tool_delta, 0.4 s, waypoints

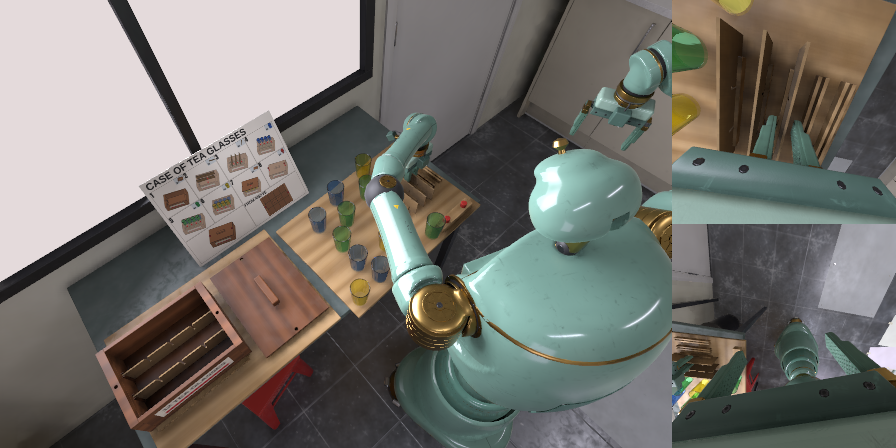R 623 750 694, -1 100 1, 89 1 -46, 110. L 195 1008 796, 0 100 0, 74 0 67, 22. Base. Camera 1066, -4 85 52, 100 5 0

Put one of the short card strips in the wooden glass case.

L500501500500500500478 B500500500
